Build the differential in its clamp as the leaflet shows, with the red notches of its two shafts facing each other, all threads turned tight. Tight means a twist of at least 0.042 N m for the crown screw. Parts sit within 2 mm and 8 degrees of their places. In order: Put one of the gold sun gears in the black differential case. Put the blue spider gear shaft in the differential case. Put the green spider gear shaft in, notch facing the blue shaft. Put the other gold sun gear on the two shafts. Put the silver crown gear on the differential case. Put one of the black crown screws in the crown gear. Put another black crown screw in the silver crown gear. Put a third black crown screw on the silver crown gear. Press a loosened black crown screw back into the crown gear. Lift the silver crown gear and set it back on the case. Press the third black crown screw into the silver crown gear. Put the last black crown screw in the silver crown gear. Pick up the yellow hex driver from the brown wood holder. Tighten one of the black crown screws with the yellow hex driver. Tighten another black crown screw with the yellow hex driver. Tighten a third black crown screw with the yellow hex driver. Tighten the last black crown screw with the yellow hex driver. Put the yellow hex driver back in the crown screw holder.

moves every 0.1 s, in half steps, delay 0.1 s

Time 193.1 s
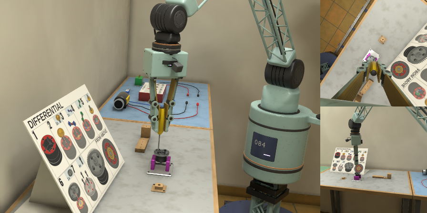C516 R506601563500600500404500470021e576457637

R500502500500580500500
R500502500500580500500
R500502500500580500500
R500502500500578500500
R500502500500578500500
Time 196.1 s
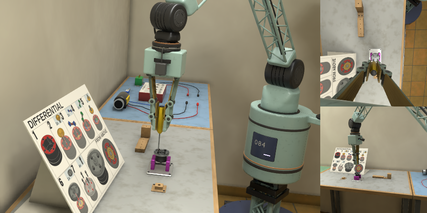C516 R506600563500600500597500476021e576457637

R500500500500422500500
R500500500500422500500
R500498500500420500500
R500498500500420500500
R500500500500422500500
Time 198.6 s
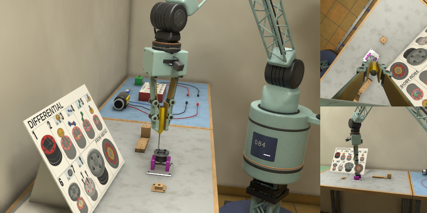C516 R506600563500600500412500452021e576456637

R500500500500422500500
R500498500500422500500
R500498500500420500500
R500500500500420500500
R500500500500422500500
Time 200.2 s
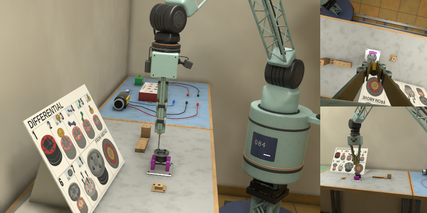C516 R506601563500600500488500401021e576457637

R500502500500580500500
R500502500500580500500
R500502500500578500500
R500502500500578500500
R500502500500580500500
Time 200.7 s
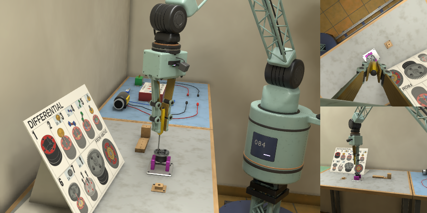C516 R506601563500600500423500437021e576457637

R500502500500580500500
R500502500500578500500
R500502500500578500500
R500502500500580500500
R500502500500580500500
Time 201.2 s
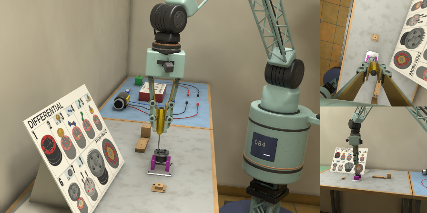C516 R506601563500600500400500500021e576457637

R500502500500578500500
R500502500500578500500
R500502500500580500500
R500502500500580500500
R500502500500578500500
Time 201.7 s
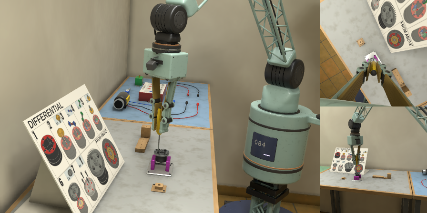C516 R506601563500600500433500575021e576457637

R500502500500578500500
R500502502500580500500
R500502502500580500500
R500502500500580500500
R500502500500578498500
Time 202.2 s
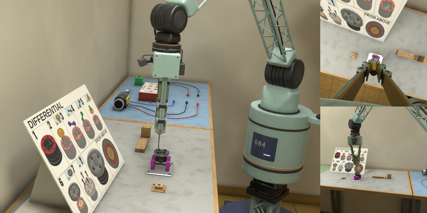C516 R506601563500600500504500600021e576457637

R500502500500578498500
R500502500500580500500
R500502500502580500500
R500502500500578500500
R500502502500578500500
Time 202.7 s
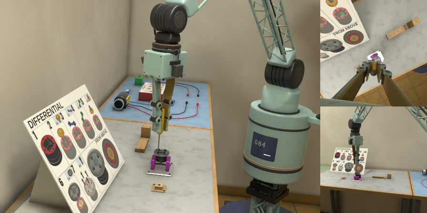C516 R506601563500600500572500570021e576457637

R500502500500580500500
R500502500500580498500
R500502500500580500500
R502502500500578500500
R500502500500578500500
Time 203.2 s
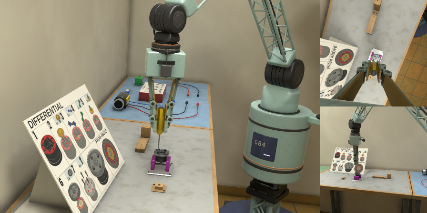C516 R506601563500600500600500509021e576457637

R500500500500574498500
R500496500500546500500
R500492500500510500500
R500492500500468500500
R500496500500434500500
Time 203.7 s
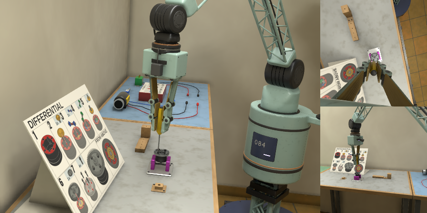C516 R506601563500600500588500453021e576457637

R500500500500422500500
R500500500500422500500
R500500500500422500500
R500500500500420500500
R500498500500420500500
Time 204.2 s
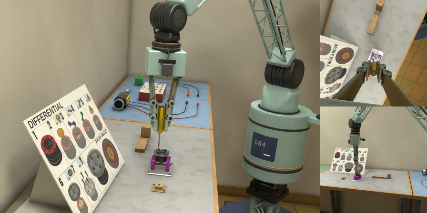C516 R506601563500600500599500513021e576457637

R500500500500422500500
R500500500500422500500
R498500500500420500500
R500500500500420500500
R500500500500422500500
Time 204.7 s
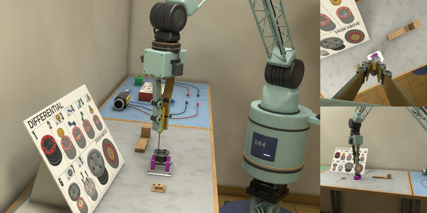C516 R506600563500600500562500578021e576457637

R500498500500422500500
R500498500500420500500
R500500498500420500500
R500500498500422502500
R500500500500422502500
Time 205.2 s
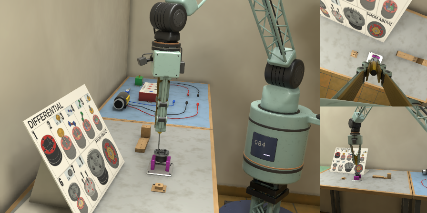C516 R506600563500600500483500599021e576457637

R500500500500420500500
R500500500500420500500
R500500500502422500500
R500498502500422500500
R500500500500420500500
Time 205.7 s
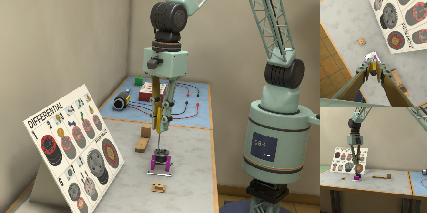C516 R506600563500600500420500560021e576456637

R500500500500420500500
R500500500500422500500
R500500500500422500500
R500500500500420500500
R500500500500420500500
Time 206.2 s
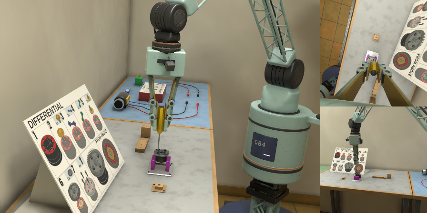C516 R506600563500600500401500488021e576456637

R500500500500420500500
R500500500500422500500
R500500500500422500500
R500500500500420500500
R500498500500420500500
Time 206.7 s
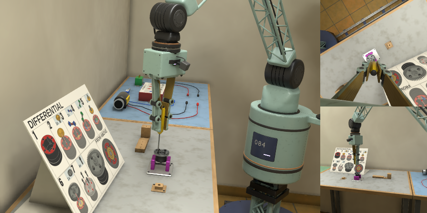C516 R506601563500600500436500423021e576457637

R500498500500422500500
R500500500500422500500
R500502500500426500500
R500504500500454500500
R500506500
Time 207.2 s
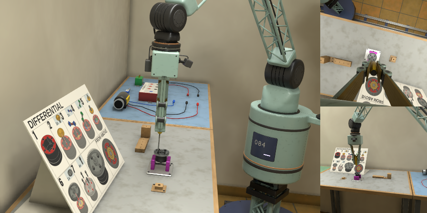C516 R506601563500600500499500400021e576457637

R500506500
R500504500500500500500
hold
hold
R500502500500534500500
R500502500500568500500
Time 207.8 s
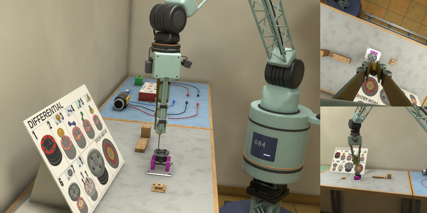C516 R506601563500600500513500401021e576457637

R500502500500580500500
R500502500500580500500
R500502500500580500500
R500502500500580500500
R500502500500580502500
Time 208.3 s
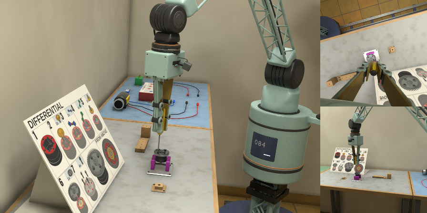C516 R506601563500600500452500413021e576457637

R500502500500578502500
R500502500500578500500
R500502500500580500500
R500502500500580500500
R500502500500578500500
